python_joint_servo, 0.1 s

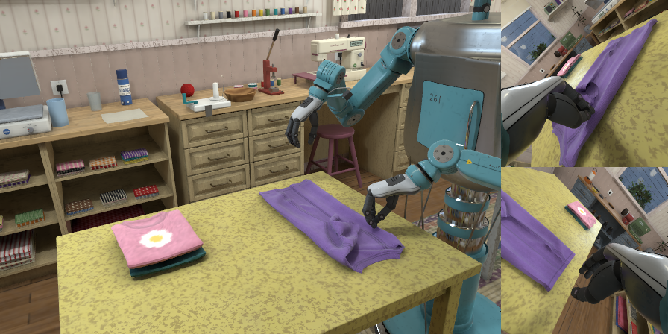R joints 27 33 -16 132 26 -102 32, 452 -239 139, 0 0 -100, 100 3 0, 31, tips 15 23 124, 21 70 125, 4 70 126. L joints 36 42 -61 123 10 -61 49, 448 101 34, 19 -9 -98, -89 41 -21, 0, tips 13 -46 121, 23 -48 125, 3 -48 125. Torso joints 299. Base. Camera 1041 782 547, -34 -86 -38, -92 39 -5
right.servo_j([0.466, 0.577, -0.273, 2.307, 0.457, -1.780, 0.559])
right.gripper.move(0.031)
right.move_thumb(0.015, 0.023, 0.124)
right.move_index(0.021, 0.070, 0.125)
right.move_middle(0.004, 0.070, 0.126)
left.servo_j([0.621, 0.726, -1.062, 2.142, 0.169, -1.065, 0.850])
left.gripper.move(0.000)
left.move_thumb(0.013, -0.046, 0.121)
left.move_index(0.023, -0.048, 0.125)
left.move_middle(0.003, -0.048, 0.125)
torso.move(0.299)
base.move(0.000, 0.000, 0.000)

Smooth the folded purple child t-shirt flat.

left.servo_j([0.644, 0.724, -1.062, 2.141, 0.206, -1.078, 0.833])
left.move_thumb(0.011, -0.044, 0.121)
left.move_index(0.024, -0.051, 0.125)
left.move_middle(0.003, -0.051, 0.126)
